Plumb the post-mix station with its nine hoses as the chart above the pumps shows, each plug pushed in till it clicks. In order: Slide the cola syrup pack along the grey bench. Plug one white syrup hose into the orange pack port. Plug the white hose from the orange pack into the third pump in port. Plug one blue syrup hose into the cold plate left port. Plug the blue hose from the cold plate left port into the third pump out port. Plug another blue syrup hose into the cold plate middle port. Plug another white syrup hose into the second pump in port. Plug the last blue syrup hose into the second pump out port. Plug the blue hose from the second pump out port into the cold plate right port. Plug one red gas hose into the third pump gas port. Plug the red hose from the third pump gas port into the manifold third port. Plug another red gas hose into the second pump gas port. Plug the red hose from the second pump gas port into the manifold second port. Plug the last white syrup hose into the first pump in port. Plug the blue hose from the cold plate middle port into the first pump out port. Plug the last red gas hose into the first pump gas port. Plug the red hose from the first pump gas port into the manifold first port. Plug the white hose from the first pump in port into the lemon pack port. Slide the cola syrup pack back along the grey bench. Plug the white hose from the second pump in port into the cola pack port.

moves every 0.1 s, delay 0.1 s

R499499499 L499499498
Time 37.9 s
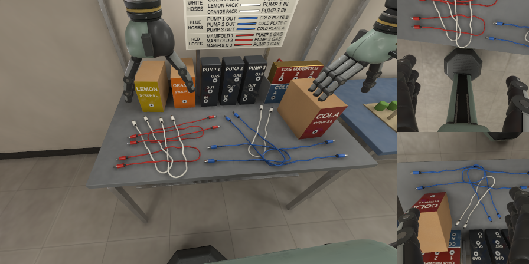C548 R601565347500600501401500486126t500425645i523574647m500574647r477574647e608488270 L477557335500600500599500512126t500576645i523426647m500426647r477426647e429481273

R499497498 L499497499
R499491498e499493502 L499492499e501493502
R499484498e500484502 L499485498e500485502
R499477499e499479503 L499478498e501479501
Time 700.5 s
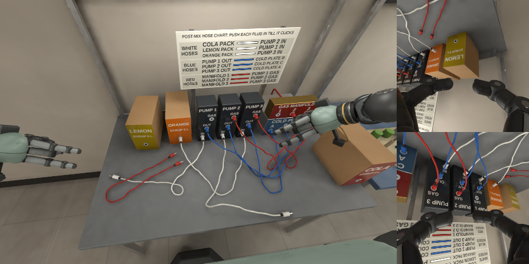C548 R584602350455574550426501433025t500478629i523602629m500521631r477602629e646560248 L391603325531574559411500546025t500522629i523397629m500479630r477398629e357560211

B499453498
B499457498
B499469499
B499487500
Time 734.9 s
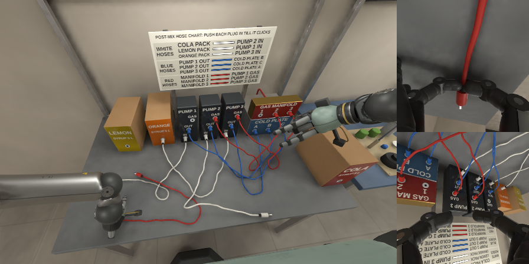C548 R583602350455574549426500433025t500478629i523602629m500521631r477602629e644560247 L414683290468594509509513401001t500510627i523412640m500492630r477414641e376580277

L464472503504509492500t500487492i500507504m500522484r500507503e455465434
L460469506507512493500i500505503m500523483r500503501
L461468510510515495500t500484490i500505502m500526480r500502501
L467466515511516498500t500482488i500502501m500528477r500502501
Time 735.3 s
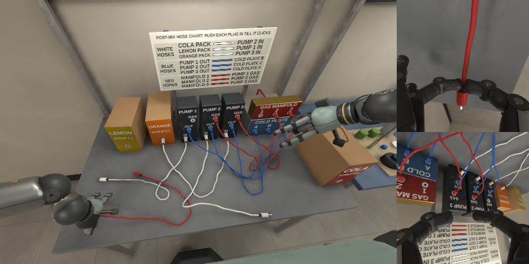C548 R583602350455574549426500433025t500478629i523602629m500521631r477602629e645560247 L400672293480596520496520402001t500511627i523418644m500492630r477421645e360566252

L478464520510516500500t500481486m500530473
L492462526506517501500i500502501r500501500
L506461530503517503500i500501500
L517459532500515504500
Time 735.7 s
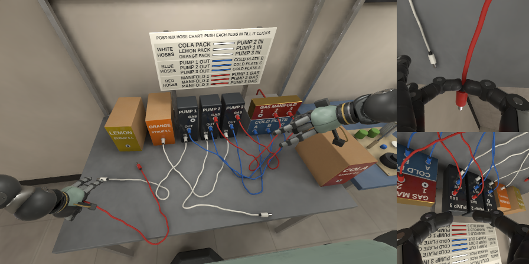C548 R583602350455574550426500433025t500478629i523602629m500521631r477602629e645560248 L393656304487593535473530409001t500510627i523420645m500492630r477423645e355558229

L523460531498513505500t500482488i500501500m500529476r500501500e504492545
L526462530497513506500t500485491i500503501m500525481e508487554
L528463530497513506500t500484489i500502501m500527478e512485555
Re500500501 L533468529498513504500m500527478e517480553
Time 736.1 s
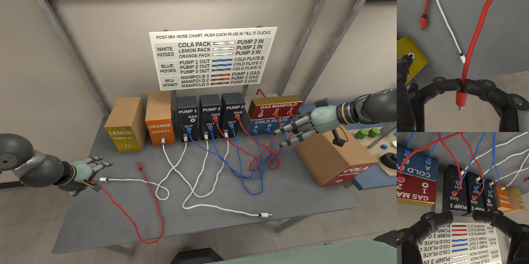C548 R583602350455574549426500433025t500478629i523602629m500521631r477602629e645560247 L403639317487593535452526416001t500510628i523423645m500492631r477423645e357554244

L539473528498514503500t500487491i500503501m500523483r500503501e521471552
L542480526499514503500t500490494i500504502m500518488r500504502e527465550
L547485526500514502500t500491495i500502501m500517489r500501501e530469548
L549491523500513501500i500499500m500517489r500499500e531482544
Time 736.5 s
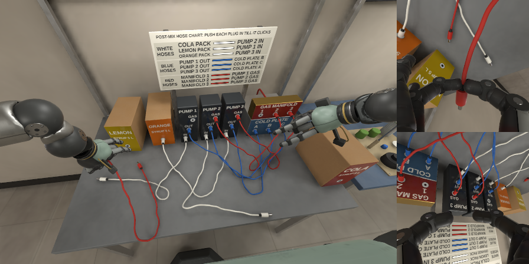C548 R583602350455574550426500433025t500478629i523602629m500521631r477602629e645560247 L420628330491593536434521428002t500511628i523426647m500491631r477426646e365542266

L550494522500513500500e532489540
L549495521500513500500i500498499r500498499
L549494522501513500500
L550496521500513499500
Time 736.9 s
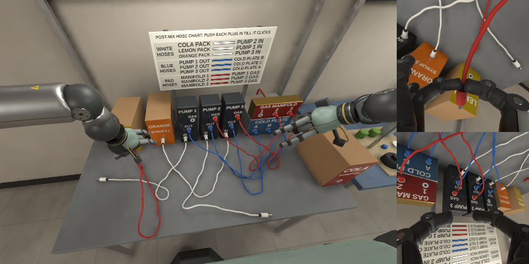C548 R583602350455574549426500433025t500478629i523602629m500521631r477602629e645560247 L442626340497593537421520442002t500511628i523424646m500491631r477424646e379536284

L551498522500513499500e536498529
L549502522499513499500e535500526
L548507522497514498500t500489493i500499499m500519487r500499500e535506524
L548513523496514498500t500487492m500522484e538512524
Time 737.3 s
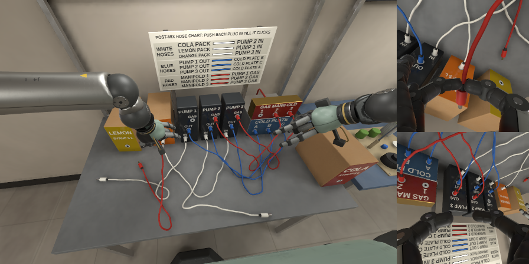C548 R583602350455574550426500433025t500478629i523602629m500521631r477602629e645560247 L464626350504593535411520458002t500511628i523424646m500491631r477423646e394535297

L545516523495513498500t500489493m500519487e540513522
L544519523494513497500t500487492m500522484e542515520
L543520523494513497500t500485490m500524481e542516517
L537520527495512497500t500483488m500527478
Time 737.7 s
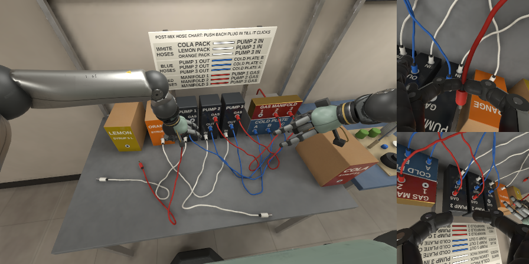C548 R583602350455574549426500433025t500478629i523602629m500521631r477602629e645560247 L484634360513596525405520475002t500511628i523423645m500491631r477422645e412540306

L528518530496510498500t500482487m500529475
L515514529498506499500t500480485m500532472
L505509523500503499500
L499504513t500481486m500530474
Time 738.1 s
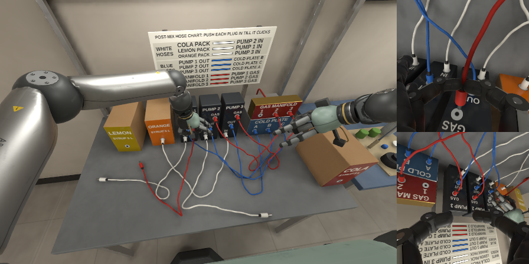C548 R583602349455574549426500433025t500478629i523602629m500521631r477602629e644560246 L495642373518597518403520486001t500510628i523423645m500492631r477422645e429547311

Lt500483488i500501501m500528477r500501500
Lt500486491i500504502m500524483r500503501
Lt500489494m500519488r500503501
L500499500t500490494i500502501m500517489
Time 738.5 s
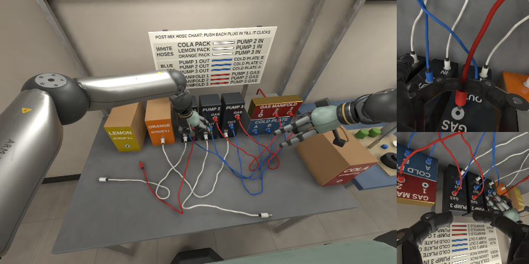C548 R583602349455574550426500433025t500478629i523602629m500521631r477602629e645560247 L495643375519597518403521487001t500510629i523424646m500492631r477424646e432548312

L499500503498500500500i500499500m500518488r500499500
L498500506495499500500
L497500509494499499500i500498499r500498499
L498499509495500499500
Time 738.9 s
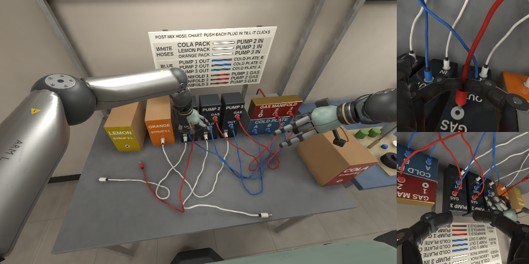C548 R583602350455574549426500433025t500478629i523602629m500521631r477602629e644560247 L494643377518597514403520485002t500511629i523424646m500491632r477424646e435549312

L498499508
L498498507
L498498506
L498499505501500500500
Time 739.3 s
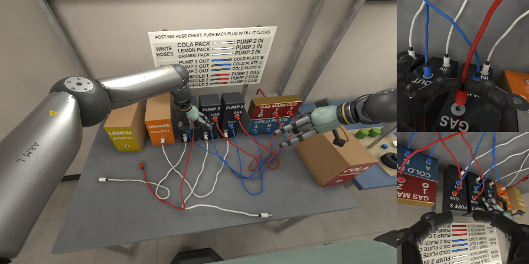C548 R583602349455574549426500433025t500478629i523602629m500521631r477602629e644560246 L494643381519598510403520485002t500511629i523423646m500491632r477423645e442550312

L498500504505500500500
L497500503508499501500
L496499503509499501500t500487492i500499500m500521485
L497498504508500501500t500485490m500524482
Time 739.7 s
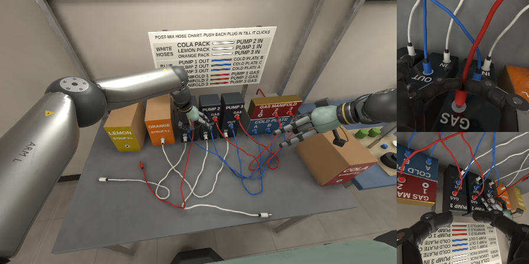C548 R583602350455574550426500433025t500478629i523602629m500521631r477602629e644560247 L494643383518597517403520486002t500511629i523423646m500491632r477423645e440551312

L497497506506500501500t500484488m500527478
L497497509t500482486m500529475
L496497511t500480485m500531472
L495497511t500479484m500532471
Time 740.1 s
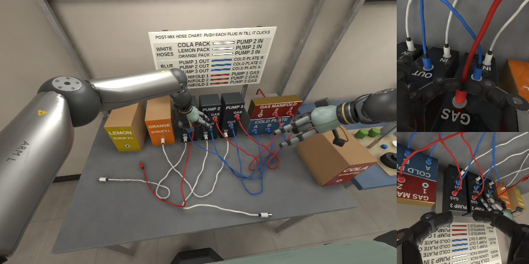C548 R583602350455574550426500433025t500478629i523602629m500521631r477602629e644560247 L493643385517596523403520488001t500510629i523422645m500491631r477423645e437550313

L494496514
L493496516
L493497515
L494497512
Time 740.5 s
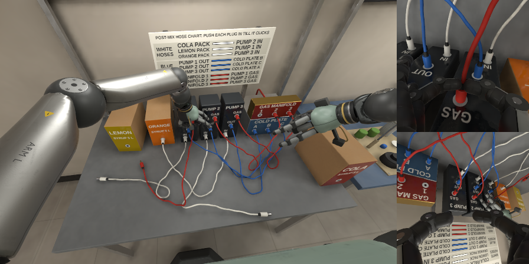C548 R583602350455574550426500433025t500478629i523602629m500521631r477602629e644560249 L493643388517596522403520488001t500510629i523422645m500491631r477423645e439551314

L495497506
L497498503
L498499500
L498499499
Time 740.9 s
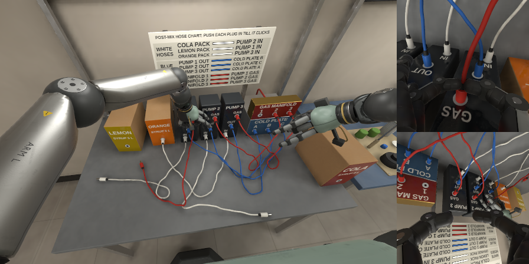C548 R583602350455574549426500433025t500478629i523602629m500521631r477602629e644560248 L493643387517596523403520488001t500510629i523422645m500491631r477423645e439551313

hold
L497498501
L497498502
hold
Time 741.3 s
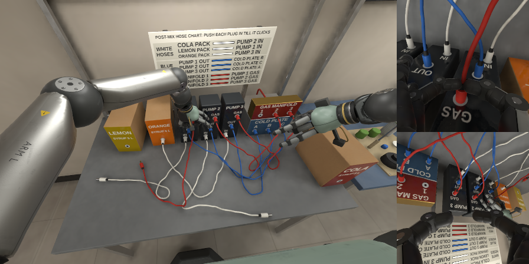C548 R583602350455574550426500433025t500478629i523602629m500521631r477602629e644560247 L493643386517596523403520487001t500510629i523422645m500491631r477423645e438551312

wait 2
L497499501t500482486i500498499m500530474r500497499
L497500501500500500500t500493494i500488493m500515487r500488493
Lt500507499i500484491m500496497r500486492
Lt500512500i500480487m500488499r500482489
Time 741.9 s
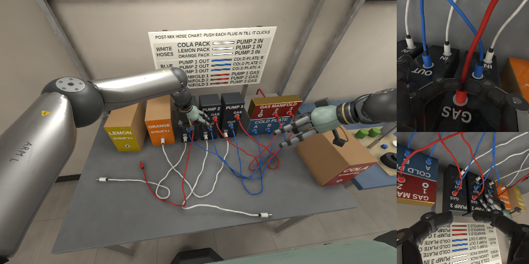C548 R583602350455574550426500433025t500478629i523602629m500521631r477602629e644560247 L493643386517596523403520488001t500510629i523420644m500491631r477420644e438551312

Lt500513502i500485490m500487500r500483488
L497498498t500510501i500490492m500488501
L498492492t500504501m500495501
L498486487t500501500m500500501e491487499
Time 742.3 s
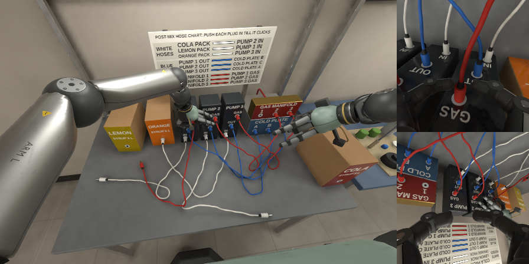C548 R583602349455574549426500433025t500478629i523602629m500521631r477602629e644560246 L493643386517596523403520487025t500521629i523399631m500479630r477400631e438551312

L497482483m500502500e486484498
L497481482
L497483485
L498487489
